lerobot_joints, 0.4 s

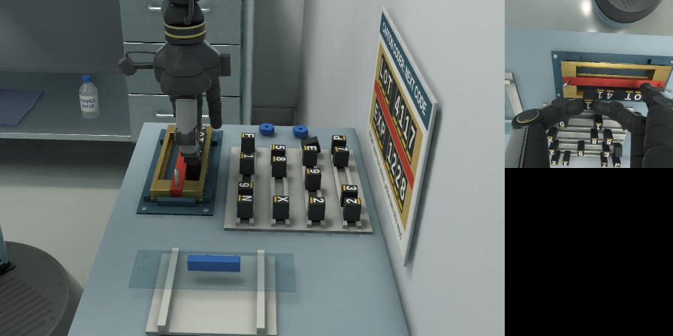R joints 8 48 32 110 -44 33 -76, 667 179 79, 3 1 -100, -62 78 -1, 12, tips 0 -19 158, 30 96 176, 0 16 160, -30 94 176. Torso joints 627. Base. Camera 1296 -446 572, -54 66 -52, 77 64 2
{"j1.pos": 8.2, "j2.pos": 47.9, "j3.pos": 31.6, "j4.pos": 109.6, "j5.pos": -44.3, "j6.pos": 33.2, "j7.pos": -75.6, "grip.pos": 8, "thumb_x.pos": 0.0, "thumb_y.pos": -19.5, "thumb_z.pos": 158.3, "index_x.pos": 30.3, "index_y.pos": 96.1, "index_z.pos": 175.9, "middle_x.pos": 0.0, "middle_y.pos": 16.2, "middle_z.pos": 159.7, "ring_x.pos": -30.3, "ring_y.pos": 94.3, "ring_z.pos": 176.4, "t1.pos": 627.5, "forward.pos": 0.0, "left.pos": 0.0, "turn_left.pos": 0.0}

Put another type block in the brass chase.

{"j1.pos": 7.5, "j2.pos": 48.6, "j3.pos": 31.0, "j4.pos": 109.4, "j5.pos": -44.9, "j6.pos": 32.6, "j7.pos": -75.1, "grip.pos": 0, "thumb_x.pos": 0.0, "thumb_y.pos": -16.5, "thumb_z.pos": 156.3, "index_x.pos": 30.3, "index_y.pos": 99.9, "index_z.pos": 173.5, "middle_x.pos": 0.0, "middle_y.pos": 11.7, "middle_z.pos": 157.7, "ring_x.pos": -30.3, "ring_y.pos": 99.8, "ring_z.pos": 173.9, "t1.pos": 627.5, "forward.pos": 0.2, "left.pos": 0.0, "turn_left.pos": 0.0}
